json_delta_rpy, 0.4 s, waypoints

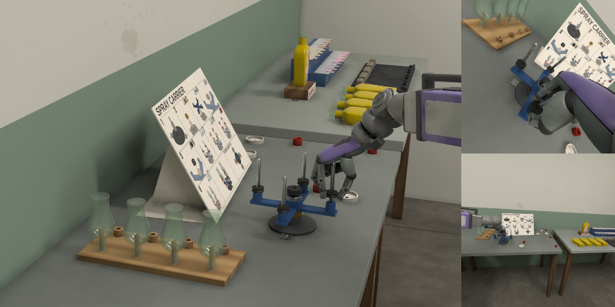R 471 -387 96, 0 -1 -100, 100 0 0, 20, tips 15 29 122, 24 64 123, 7 65 123, -8 28 64, -17 31 57. Base. Camera 240 1141 720, 27 -90 -33, -95 -30 2

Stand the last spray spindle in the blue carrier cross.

{"arm": {"position": {"x": 0.3, "y": -0.5, "z": -15.4}, "grip": 0.23, "thumb": {"thumb_x": 0.0, "thumb_y": -1.1, "thumb_z": 0.0}, "index": {"index_x": -0.1, "index_y": 1.1, "index_z": 0.1}, "middle": {"middle_x": 0.0, "middle_y": 1.0, "middle_z": 0.0}, "ring": {"ring_x": -0.5, "ring_y": -0.5, "ring_z": 0.0}, "little": {"little_x": 0.4, "little_y": 0.0, "little_z": 0.5}}}
